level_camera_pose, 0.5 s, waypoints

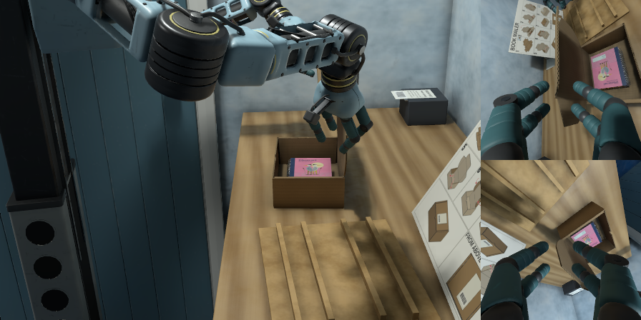R 162 408 1014, 7 91 41, -74 -23 63, 32, tips 18 -24 131, 19 24 131, -19 24 131, -19 -25 131. L 153 351 1332, 47 57 -67, -71 70 9, 32, tips 19 24 131, 19 -24 131, -19 -24 131, -19 24 131. Base. Camera 610, -2 40 91, 100 5 0
R540602504507591541426477563032t500500500i500500500m500500500r500500500 L538588583547557433429570509032t500500500i500500500m500500500r500500500 B500500500

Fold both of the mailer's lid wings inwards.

R544602507506587549403495522034t500499500 L548595597512590457403519513032t500501500i500499500m500499500
